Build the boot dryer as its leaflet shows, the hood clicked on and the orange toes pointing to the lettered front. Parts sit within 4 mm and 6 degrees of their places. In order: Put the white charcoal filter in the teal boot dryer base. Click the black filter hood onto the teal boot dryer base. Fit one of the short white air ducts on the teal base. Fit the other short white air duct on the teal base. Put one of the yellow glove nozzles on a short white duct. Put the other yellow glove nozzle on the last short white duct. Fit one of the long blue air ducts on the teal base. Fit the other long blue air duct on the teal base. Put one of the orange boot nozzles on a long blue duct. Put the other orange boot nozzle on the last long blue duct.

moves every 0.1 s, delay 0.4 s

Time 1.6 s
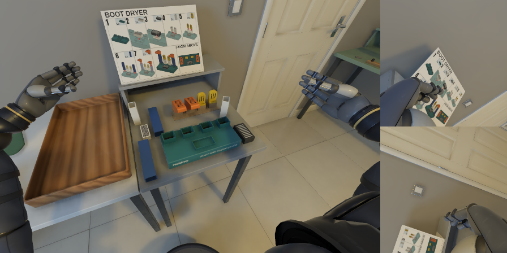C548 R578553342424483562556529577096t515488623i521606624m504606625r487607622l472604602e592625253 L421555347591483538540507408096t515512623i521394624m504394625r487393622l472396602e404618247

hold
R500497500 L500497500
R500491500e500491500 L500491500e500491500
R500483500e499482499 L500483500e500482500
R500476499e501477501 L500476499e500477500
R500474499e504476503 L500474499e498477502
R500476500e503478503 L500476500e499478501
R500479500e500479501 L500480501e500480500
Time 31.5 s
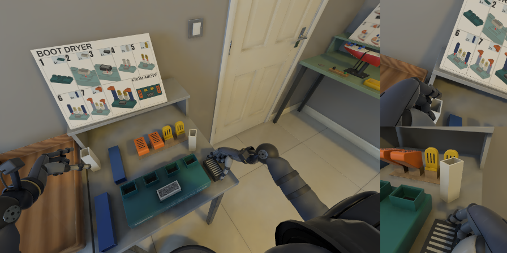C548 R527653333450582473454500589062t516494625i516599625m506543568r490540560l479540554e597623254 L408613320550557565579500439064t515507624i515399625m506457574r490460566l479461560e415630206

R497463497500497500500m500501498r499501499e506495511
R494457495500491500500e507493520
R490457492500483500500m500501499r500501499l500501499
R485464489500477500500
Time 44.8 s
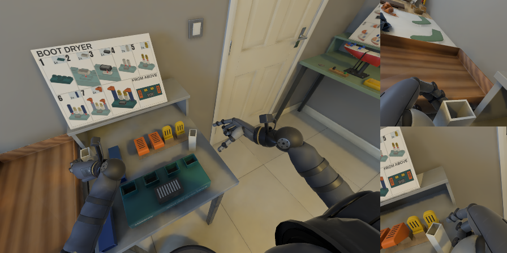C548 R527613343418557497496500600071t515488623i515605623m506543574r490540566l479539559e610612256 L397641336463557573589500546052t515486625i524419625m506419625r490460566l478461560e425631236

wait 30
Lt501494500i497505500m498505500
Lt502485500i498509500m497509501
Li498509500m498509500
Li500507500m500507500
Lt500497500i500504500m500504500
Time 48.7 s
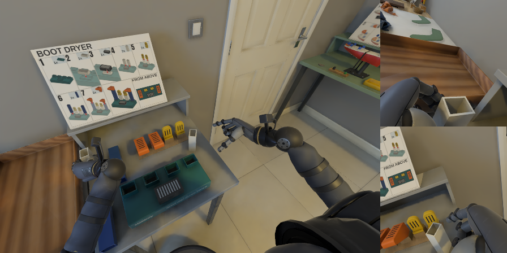C548 R527613343418557497496500600071t515488623i515605623m506543574r490540566l479539559e610612256 L397642336463558573589500546029t517474625i521429625m504429625r490460566l478461560e425631236

L500501500t500490497i500506498m500506497
Lt500488497i500502499m500505497
hold
hold
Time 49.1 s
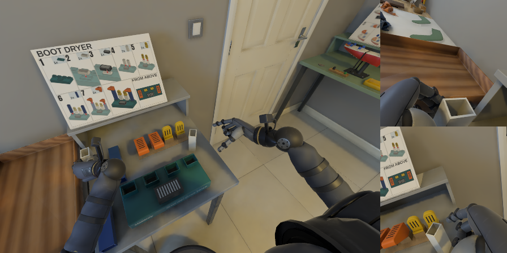C548 R526613343418557497496500600071t515488623i515605623m506543574r490540566l479539559e610612256 L397642336463557573589500546028t517475625i521432626m504431626r490460566l478461560e425631236

hold
hold
L500501499
hold
hold
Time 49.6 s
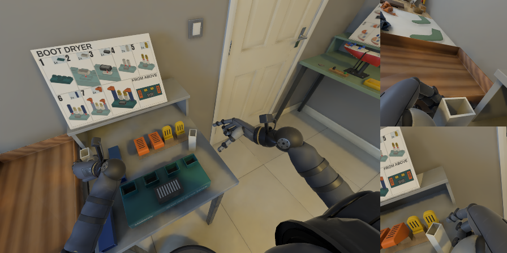C548 R526613343418557497496500600071t515488623i515605623m506543574r490540566l479539559e610612256 L397642336463557573589500546028t517474625i521431626m504431625r490460566l478461560e425631236

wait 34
L500499500
L501493499499502500500
L504486498499505500500
L509482495500510501500
L516481493499516501500t498496500i501501499m501500501e484500481
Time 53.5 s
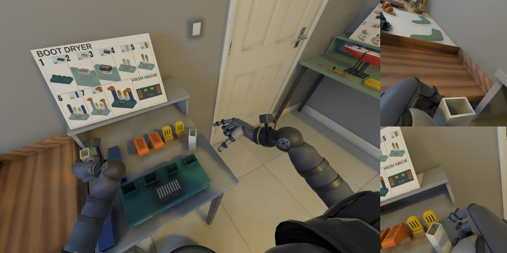C548 R526613343418557497496500600071t515488623i515605623m506543574r490540566l479539559e609612256 L397642336463557573589500546028t517474625i521431626m504431625r490460566l478461560e425631236

L522481492498522501500t498493499i501502498e479498477
L527481492498525501500t498491499m502501501e478496475
L532482491498526501500t499489498i500504499m501503500e478494477
L536482490498527500500t500488497i499506500m500506498e478493480
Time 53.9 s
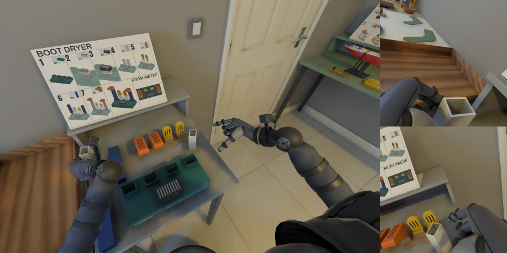C548 R526613343418557496496500600071t515488623i515605623m506543574r490540566l479539559e610612256 L400636335471558576594501535028t517474625i521431626m503431625r490460566l478461560e423631233

L540483490498527500500t501487495i499508500m499508496e480493485
L541485491498526501500e481492489
L542487491498526501500e481490493
L542488490498526501500t499497500i500502499m500503500e481489495
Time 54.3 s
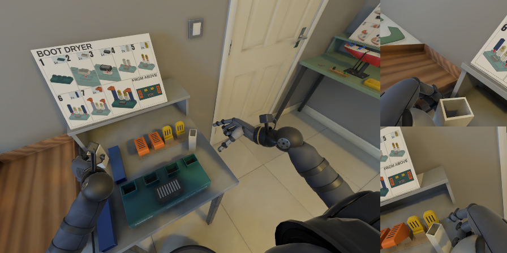C548 R527613343418557497496500600071t515488623i515605623m506543574r490540566l479539559e610612256 L414628331499561579600503499028t514472625i522430625m505428627r490460566l478461560e414630223

L541490489498527500500t500496501m500504500e480488498
L540492489498527500500t500494500m500506499e480487501
L538494489498527501500t501490499i500502498m500507498e478485503
L534495489498527501500t502487497i500503498m500507497
